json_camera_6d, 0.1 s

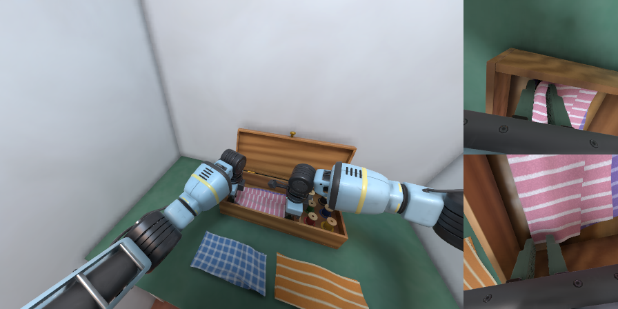R 219 234 603, 1 77 63, 32 -60 73, 18. L 6 184 664, 0 77 63, 32 -60 73, 18. Base. Head 0 38. Camera 609, 0 -79 -62
{"right": {"position": [0.219, 0.234, 0.603], "rotation": [-0.948, -0.190, 0.254, 0.317, -0.603, 0.732], "gripper": 0.018}, "left": {"position": [0.006, 0.184, 0.664], "rotation": [-0.946, -0.202, 0.254, 0.324, -0.601, 0.731], "gripper": 0.018}, "base": [0.000, 0.000, 0.000], "head": [-0.002, 0.663]}

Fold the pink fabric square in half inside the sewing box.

{"right": {"position": [0.222, 0.217, 0.607], "rotation": [-0.948, -0.191, 0.254, 0.317, -0.624, 0.714], "gripper": 0.018}, "left": {"position": [0.013, 0.168, 0.665], "rotation": [-0.946, -0.202, 0.254, 0.324, -0.619, 0.715], "gripper": 0.018}, "base": [0.000, 0.000, 0.000], "head": [-0.004, 0.663]}
